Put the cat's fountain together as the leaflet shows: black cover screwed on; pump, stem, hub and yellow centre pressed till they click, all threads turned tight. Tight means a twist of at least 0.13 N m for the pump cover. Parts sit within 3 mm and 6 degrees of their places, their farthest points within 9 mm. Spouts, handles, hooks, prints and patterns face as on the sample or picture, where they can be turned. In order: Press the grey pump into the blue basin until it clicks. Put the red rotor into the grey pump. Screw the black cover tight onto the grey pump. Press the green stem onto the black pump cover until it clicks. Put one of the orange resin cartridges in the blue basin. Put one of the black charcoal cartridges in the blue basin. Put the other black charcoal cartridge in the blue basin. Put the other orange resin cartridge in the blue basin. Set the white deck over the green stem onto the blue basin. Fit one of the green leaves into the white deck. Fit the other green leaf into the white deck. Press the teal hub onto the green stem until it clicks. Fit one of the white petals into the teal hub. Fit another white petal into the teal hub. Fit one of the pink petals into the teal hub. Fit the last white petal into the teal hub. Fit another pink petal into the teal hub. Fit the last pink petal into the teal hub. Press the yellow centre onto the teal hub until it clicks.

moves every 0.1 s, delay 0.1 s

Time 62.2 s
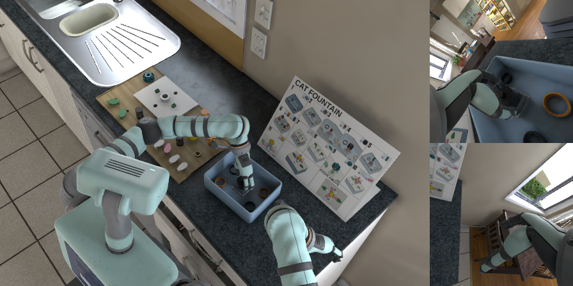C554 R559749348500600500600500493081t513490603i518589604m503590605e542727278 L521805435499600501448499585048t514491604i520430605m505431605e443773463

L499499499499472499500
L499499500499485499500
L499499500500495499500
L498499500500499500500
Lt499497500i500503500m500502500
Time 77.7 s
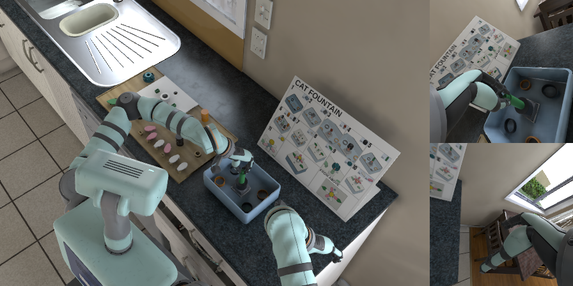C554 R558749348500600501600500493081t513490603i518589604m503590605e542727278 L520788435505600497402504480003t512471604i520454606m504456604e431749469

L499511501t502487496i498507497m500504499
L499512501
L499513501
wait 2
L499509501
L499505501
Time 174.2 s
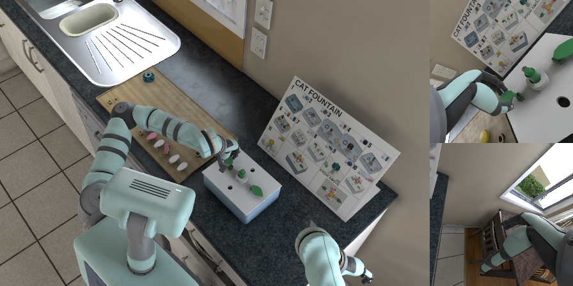C554 R574749336500600500600500493081t513490603i518589604m503590605e556727266 L510790447494600505426499433023t513479604i520444605m505443605e427753463

hold
hold
hold
hold
L498499500
L497499500
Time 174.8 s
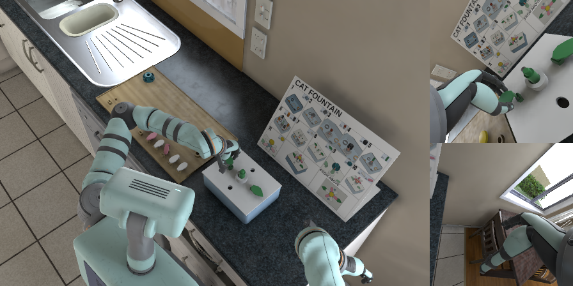C554 R574749336500600500600500493081t513490603i518589604m503590605e556727266 L510790447495600505426500433023t513480604i520444605m504443605e428754463

hold
hold
hold
L499500500
L498502500
L498504500
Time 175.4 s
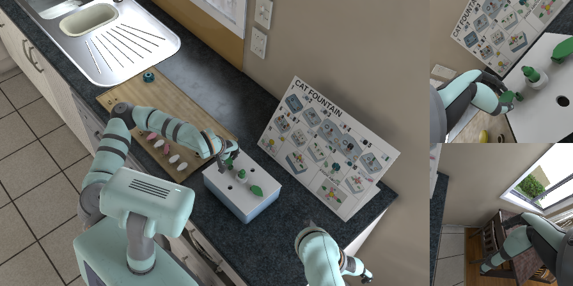C554 R574749336500600500600500493081t513490603i518589604m503590605e556727266 L509791447495600505426500433023t513480604i520444605m504443605e427754463

L499505500
L499504499
L499502499
Lt500486496i499506498
Lt500484496i499507498m500508498
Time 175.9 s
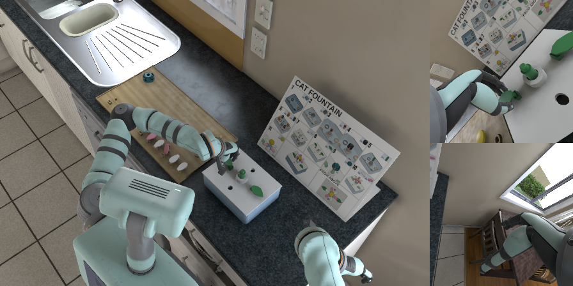C554 R573749336500600500600500493081t513490603i518589604m503590605e556727266 L509793447495600506426500433023t513480604i520444605m504443605e427755463

Lt500482495i499508498m500509497
Lt501481495m500510497
L499499500501499500500t501487497i500505499m501507498
L499499499502499501500
L499498498503500502500m500508497
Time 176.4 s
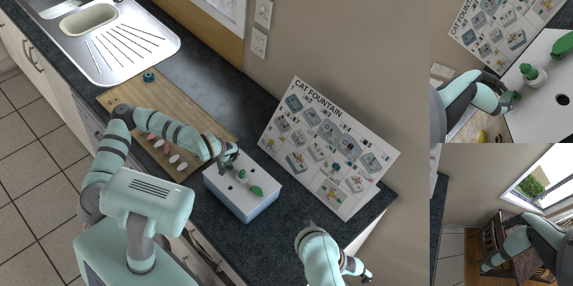C554 R574749336500600500600500493081t513490603i518589604m503590605e556727266 L509793448494600506427500432023t512479604i520444605m505442605e427755463

L500498498504500502500
L500499498503500502500t501490498i499504499m500506498
L499498499502500502500t500497500i500501500m500502500
Lt500501500i500499500m500499500
Lt500501500i500499500m500499500
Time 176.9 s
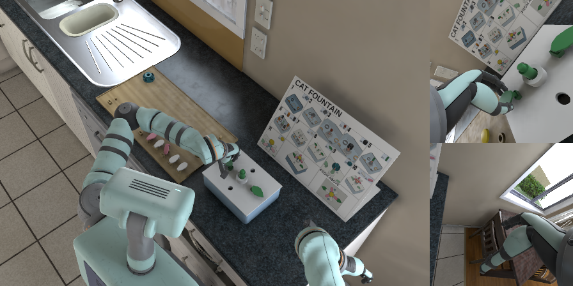C554 R574749336500600500600500493081t513490603i518589604m503590605e556727266 L509793447491599511426501432025t512480605i521444605m505442606e430754462

Lt500501500i500498500m500498500
Lt500502500i500497500m500497500
Lt500504500i500494500m500496500
L499499499
Lt501502500
hold
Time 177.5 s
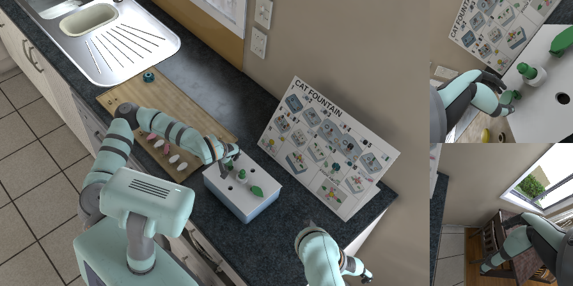C554 R574749336500600500600500493081t513490603i518589604m503590605e556727266 L509793447491599512427501432035t512485605i521437605m505436606e430754462

Li499500500
hold
L498498500499500499500
L498494500497500497500
L498490501494500495500
L498488501493501494500
L498489501493504495500t500502500i500498500m500498500
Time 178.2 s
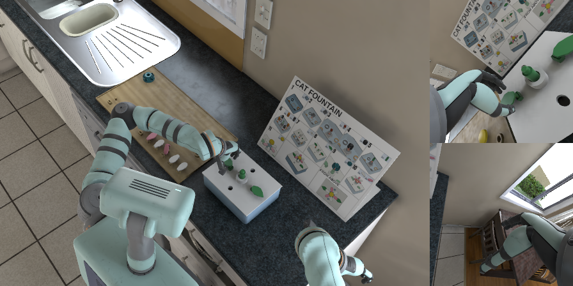C554 R574749336500600500600500493081t513490603i518589604m503590605e556727266 L509791447496600505426500432036t513485605i520437605m505436606e428754463

L498493500495522497500t500505500i500495500m500495500
L499497500498541499500
L499499500500550500500m500497499
L498499500500552500500
L499499500500552499500i500499500
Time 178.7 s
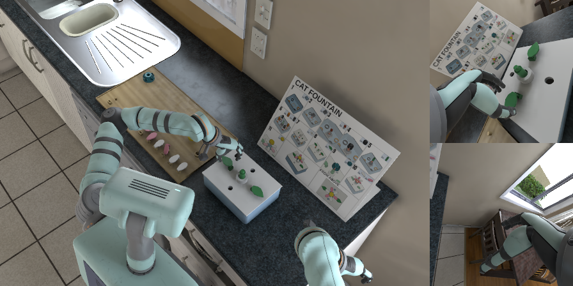C554 R573749336500600500600500493081t513490603i518589604m503590605e556727266 L509789447499600500401499488045t513489605i520432605m505432605e418761464

L500499500500552499500
L500499500500552500500e525515497
L499498500500549500500
L497499501502530503500
L495500503505510506500
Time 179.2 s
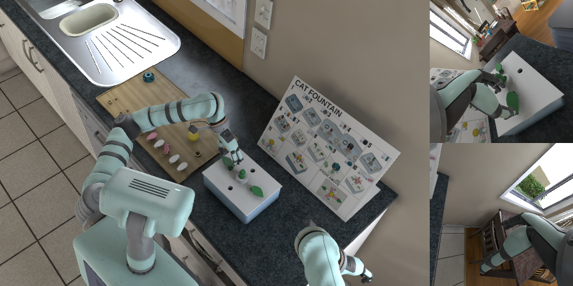C554 R574749336500600500600500493081t513490603i518589604m503590605e556727266 L509789448499600500431499572046t513490605i520431605m505431605e426769463

L493499504507501507500
L493499504506500506500
L496499503504500504500
hold
L499499499
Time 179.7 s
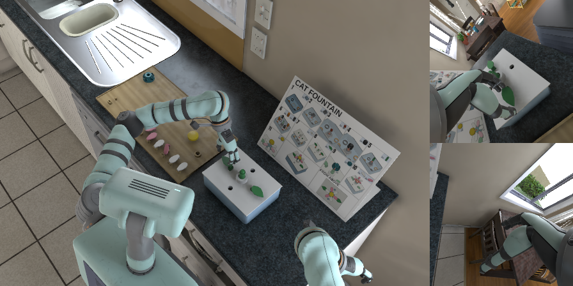C554 R573749336500600500600500493081t513490603i518589604m503590605e556727266 L507789450489599509435486574046t513490605i520431605m505431605e429764463

hold
hold
L499499499
L499500498
L499501498
L499502499
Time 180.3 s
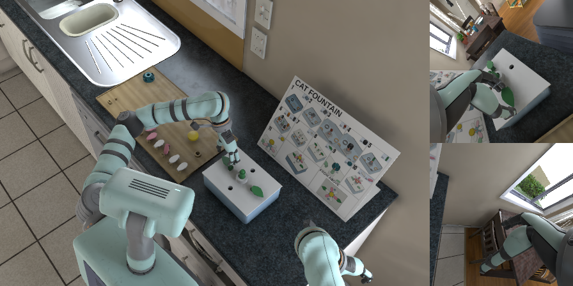C554 R574749336500600500600500493081t513490603i518589604m503590605e556727266 L507789449489599509435486574046t513490605i520431605m505431605e429764463

L499502499
L500501499
L500501499
L499502499
L499502500m500500501
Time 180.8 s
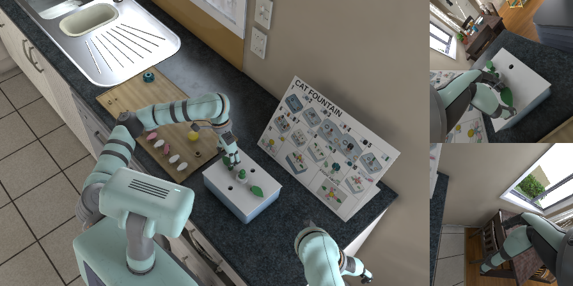C554 R573749336500600500600500493081t513490603i518589604m503590605e556727266 L507791449489599509435486574045t513490605i520432605m505432605e429765462

L499502500
L499502500m500499501
L499503500i501499500
hold
L498503500
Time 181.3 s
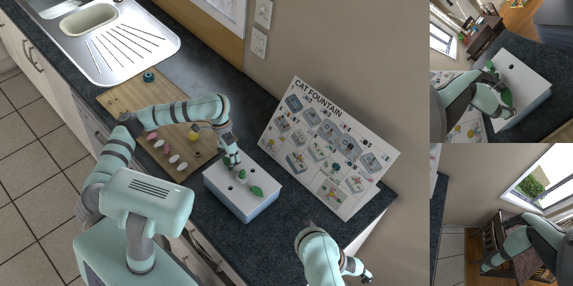C554 R574749336500600500600500493081t513490603i518589604m503590605e556727266 L507791449490599509434487574045t513490605i520432605m505432605e429766462

L498504500m500498501
Li500498500
L498505500m500497501
hold
L498505501
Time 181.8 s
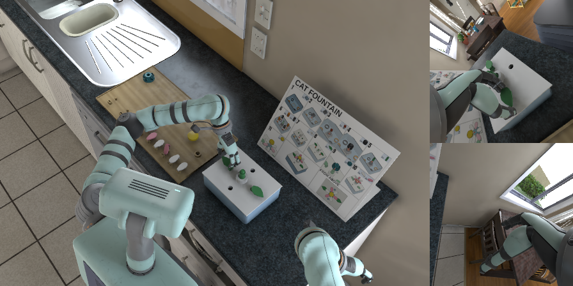C554 R573749335500600500600500493081t513490603i518589604m503590605e556727266 L507792449490599509434487574045t513490605i520432605m505433605e429766462

L498505501500500501500m501496502
L499505502499500503500
L499505502498500504500i501498501m501495502
L498505499503500499500
L497504498507500494500
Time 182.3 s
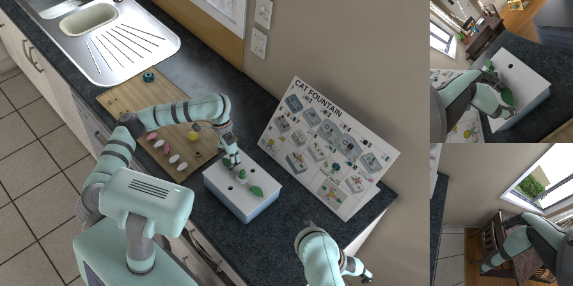C554 R574749336500600500600500493081t513490603i518589604m503590605e556727266 L507792449488599507434487574045t513490605i520432605m506432605e430766462

L498504500501500500500
L500504502494500508500i500497500
L500504501497501505500m500496501
L498503500503501499500i499500500
L497502500504500498500i499502500
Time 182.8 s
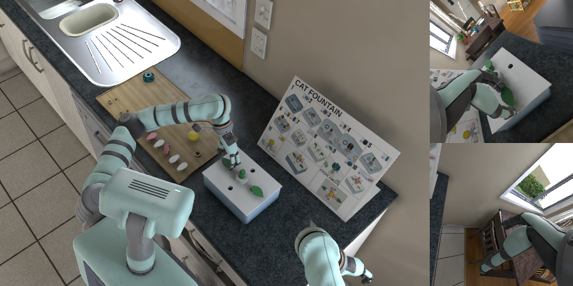C554 R574749336500600500600500493081t513490603i518589604m503590605e556727266 L507793449488599507435487575046t513490605i521429606m506433605e430766462

Lm500494501
hold
hold
L499496500
L498489501
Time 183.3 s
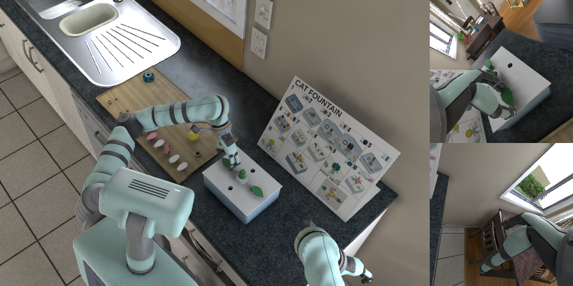C554 R573749336500600500600500493081t513490603i518589604m503590605e556727266 L507793449490599509434487574047t513490605i520430606m506431605e429767462

L494485504500498500500m500500501
L489486508499495499500m500503500
L482490515498491498500m500504500
L475496523498487497500m500503499
L469501530498484496500
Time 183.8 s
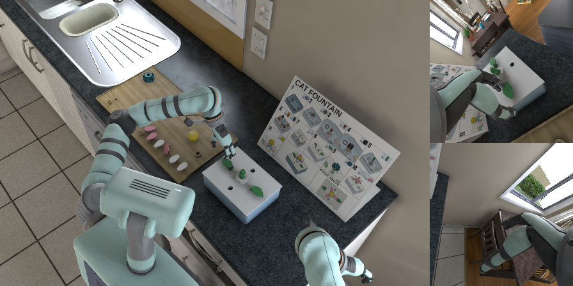C554 R574749336500600500600500493081t513490603i518589604m503590605e556727266 L501787455491599506426489567046t513490605i520431606m506430606e423763463

L466505533498483496500
L465507534498483496500
L466507533498483496500
L472505526499485496500
L479504519499489497500
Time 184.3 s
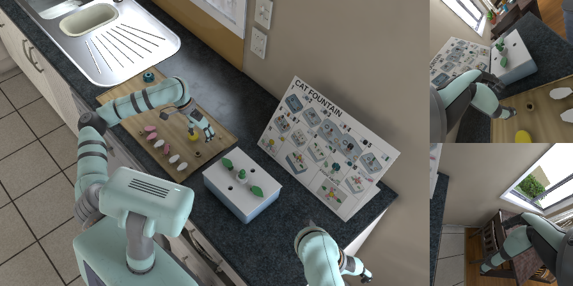C554 R573749336500600500600500493081t513490603i518589604m503590605e556727266 L483791473498600500408498540046t513490605i520431606m506431605e399764462

L488502510500494499500
hold
L500498500
hold
B500501499
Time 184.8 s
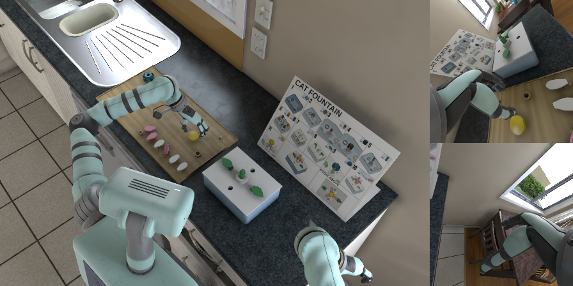C554 R573749336500600500600500493081t513490603i518589604m503590605e556727266 L479792477500600500406500533046t513490605i520431606m506431605e393764460

B500508494
B499522484
B499537474
L493501504 B499548466
B499554463
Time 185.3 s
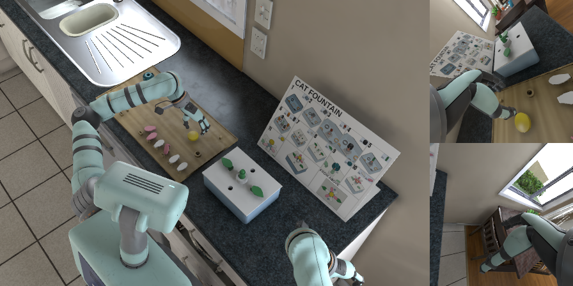C554 R566749335499600501599501487081t513490603i518589604m503590605e546727267 L480791481499600501408499539046t513490605i520431606m506431605e392764468

B499553463
B499547467
B499536474
B499522484
hold
